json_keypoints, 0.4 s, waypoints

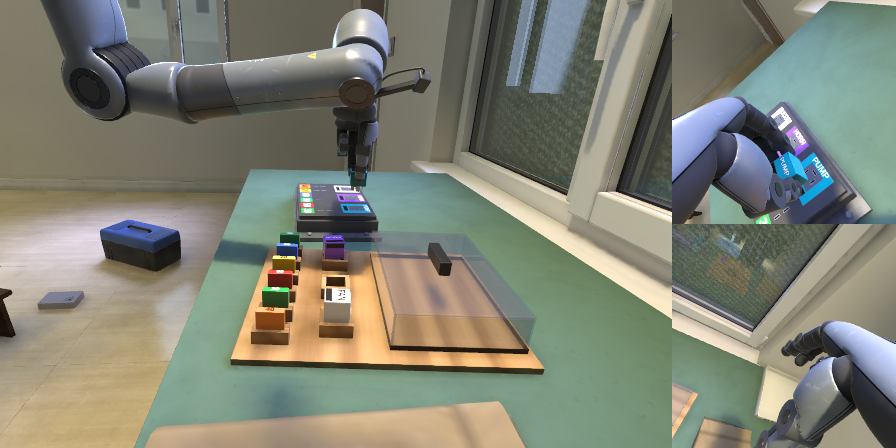R 505 21 1368, 0 0 -100, 100 0 0, 96, tips 17 -13 122, 29 106 124, 6 107 125, -18 107 121. L 435 430 896, 2 -1 -100, 15 -99 1, 21, tips 16 -28 123, 25 -65 124, 6 -66 124, -14 -43 57. Camera 476 -239 1054, -11 93 -36, 99 13 5
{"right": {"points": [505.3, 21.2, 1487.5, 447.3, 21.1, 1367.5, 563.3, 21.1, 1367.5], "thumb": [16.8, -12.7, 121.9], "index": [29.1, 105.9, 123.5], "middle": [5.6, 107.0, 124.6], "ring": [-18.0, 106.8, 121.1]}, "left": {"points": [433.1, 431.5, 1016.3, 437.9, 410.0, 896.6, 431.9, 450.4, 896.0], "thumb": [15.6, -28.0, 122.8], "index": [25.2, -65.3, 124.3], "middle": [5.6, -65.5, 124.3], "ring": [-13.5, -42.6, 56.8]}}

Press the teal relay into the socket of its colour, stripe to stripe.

{"right": {"points": [504.9, 20.7, 1487.8, 446.9, 20.7, 1367.8, 562.9, 20.6, 1367.8]}, "left": {"points": [434.1, 446.7, 1001.5, 438.8, 433.6, 881.6, 433.1, 459.4, 881.5], "thumb": [24.3, -76.3, 94.8], "index": [23.2, -38.4, 112.3], "middle": [5.6, -39.3, 110.1], "ring": [-13.3, -41.8, 57.3]}}
